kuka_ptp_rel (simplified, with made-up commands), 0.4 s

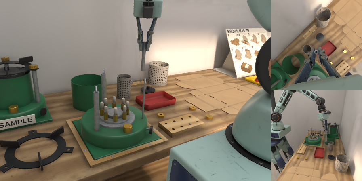R joints -24 29 -40 96 17 45 9, 602 -98 238, 27 -16 -95, -49 -87 1, 13. Torso joints 407. Base. Camera -112 361 398, 79 -48 -39, -50 -87 5

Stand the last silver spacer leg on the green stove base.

PTP_REL {A1 -16.75, A2 -14.49, A3 -7.11, A4 14.39, A5 -12.44, A6 -0.75, A7 12.90}
GRIP(0.3)
